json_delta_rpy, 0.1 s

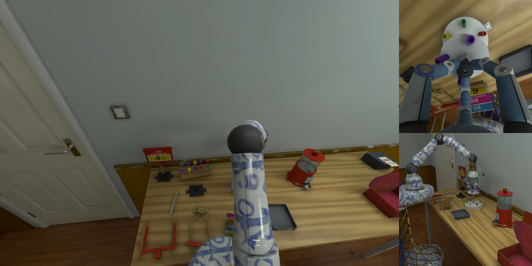R 527 -206 180, 0 0 -100, -91 -43 0, 21, tips 0 -19 146, 15 8 145, -17 10 146. Base. Camera 29 140 845, 80 -9 -60, -12 -99 0

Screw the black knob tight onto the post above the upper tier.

{"arm": {"position": {"x": 0.3, "y": 0.4, "z": 0.0}, "rotation": {"roll": 0.1, "pitch": -0.1, "yaw": -11.3}}}
